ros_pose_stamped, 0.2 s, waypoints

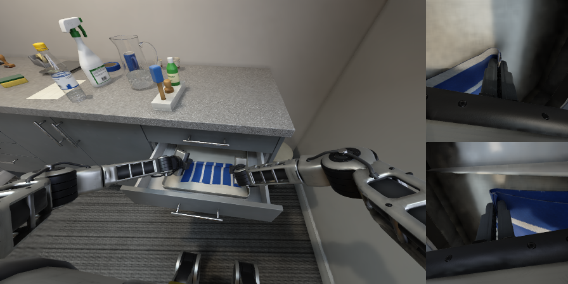R 544 -54 24, 69 4 -72, -72 -3 -69, 5. L 543 193 23, 65 -23 -72, 68 -25 69, 3. Base. Head 8 46. Camera 119 11 629, 69 10 -72, 14 -99 0
right_pose: {position: {x: 0.5441, y: -0.0541, z: 0.0235}, orientation: {x: -0.671, y: 0.640, z: -0.256, w: 0.273}}
right_gripper: {position: 0.0046}
left_pose: {position: {x: 0.5428, y: 0.1928, z: 0.0230}, orientation: {x: 0.762, y: 0.530, z: 0.216, w: 0.304}}
left_gripper: {position: 0.0027}
base: {forward: 0.0000, left: 0.0000, turn_left: 0.000}
head: {pan: 0.138, tilt: 0.804}

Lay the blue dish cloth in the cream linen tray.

right_pose: {position: {x: 0.5441, y: -0.0541, z: 0.0225}, orientation: {x: -0.671, y: 0.640, z: -0.256, w: 0.273}}
right_gripper: {position: 0.0236}
left_pose: {position: {x: 0.5426, y: 0.1928, z: 0.0223}, orientation: {x: 0.762, y: 0.530, z: 0.216, w: 0.304}}
left_gripper: {position: 0.0237}
base: {forward: -0.0001, left: -0.0001, turn_left: 0.000}
